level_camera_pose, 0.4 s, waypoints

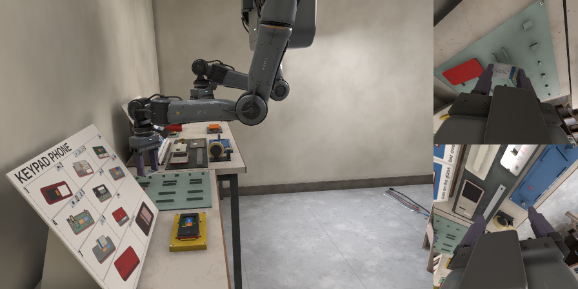R -72 238 1513, 0 100 0, 68 0 73, 94. L -254 353 1127, 0 100 0, 60 0 80, 52. Base. Camera 1213, -1 24 97, 100 5 0
R482559628500600500568500573094 L437588532500600500560500580052 B500500500

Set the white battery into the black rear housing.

L444588518500600500499500600050
